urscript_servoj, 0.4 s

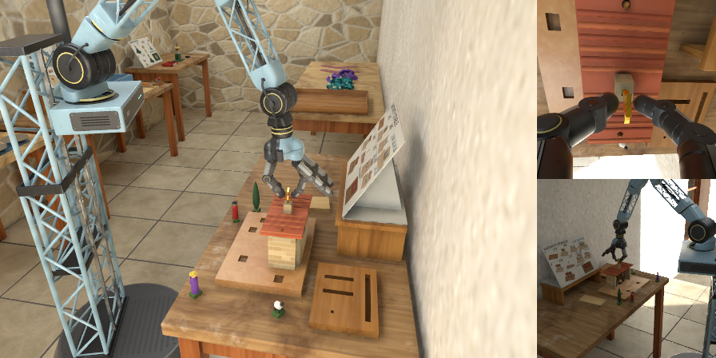R joints 22 44 -3 109 7 21 -13, 649 -275 227, 9 -4 -100, 95 -31 9, 15, tips 0 -20 175, 30 122 159, 0 18 178, -30 123 158. Torso joints 748. Camera 484 -1308 789, 9 89 -45, 99 -11 -2
servoj([0.3921, 0.7715, -0.0589, 1.9074, 0.1216, 0.3708, -0.2256])
rq_move(229)
set_thumb([0.000, -0.020, 0.175])
set_index([0.030, 0.122, 0.159])
set_middle([0.000, 0.018, 0.178])
set_ring([-0.030, 0.123, 0.158])
set_torso([0.748])

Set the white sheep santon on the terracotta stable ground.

servoj([0.3967, 0.7356, -0.0625, 1.9115, 0.1174, 0.4027, -0.2287])
set_index([0.030, 0.124, 0.157])
set_ring([-0.030, 0.126, 0.156])
